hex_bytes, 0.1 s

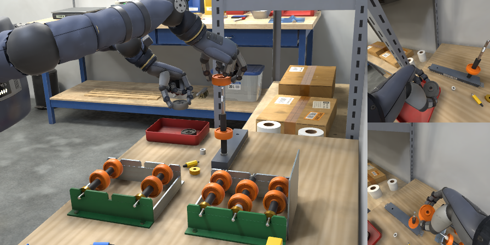R 83 272 1103, 5 91 41, 99 0 -12, 41, tips 14 15 124, 24 70 125, 7 72 125, -10 43 56, -22 42 51. L -29 393 1299, 21 89 -40, -89 1 -45, 28, tips 15 -17 124, 15 -74 125, 7 -45 63, -10 -43 56, -22 -42 50. Base. Camera 523, -1 33 94, 100 4 0

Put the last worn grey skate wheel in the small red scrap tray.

800800800800800800BB98008008008008008008008008008008008008008008006EC81B8288407FA795DEC800800800800800800800800800800800800800800800800800800
